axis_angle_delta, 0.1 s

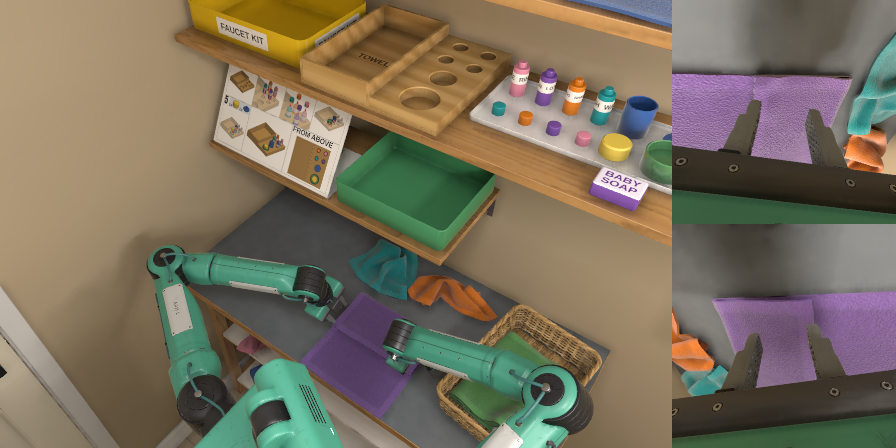R 518 15 77, 37 8 -93, -93 -1 -37, 45. L 519 253 78, 38 -8 -92, 92 1 38, 45. Base. Camera -182 -349 1362, 54 45 -71, 62 -79 -4

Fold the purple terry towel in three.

right position: 3.3 0.0 -0.2; rotation: -0.08 1.00 -0.04 6.8; gripper: 4.8
left position: 3.3 0.0 -0.1; rotation: 0.02 1.00 0.00 6.9; gripper: 4.8
base: 0.0 0.0 0.0
